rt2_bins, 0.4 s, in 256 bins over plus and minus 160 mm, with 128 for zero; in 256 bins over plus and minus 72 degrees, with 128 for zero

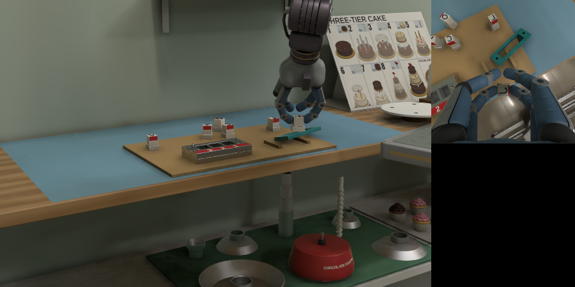R 705 -32 93, 36 -33 -87, -67 -74 0, 3, tips 18 -10 144, 18 8 144, -18 18 146, -18 -17 146. Base. Camera -111 1034 379, 68 -68 -26, -71 -71 -1

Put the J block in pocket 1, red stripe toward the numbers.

0 128 128 129 128 128 128 224 128 128 128 128 128 128 128 126 128 128 129 128 128 128 128
